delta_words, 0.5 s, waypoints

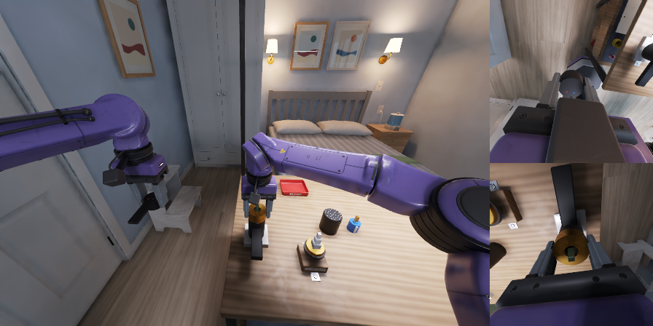R 38 383 364, 0 100 0, -100 0 1, 56. L -235 292 317, 0 100 0, 100 0 -6, 41. Base. Camera 503, 0 50 87, 100 0 0

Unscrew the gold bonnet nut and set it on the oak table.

R near 1 cw 7 open 11 L right 0 close 10 B500500500
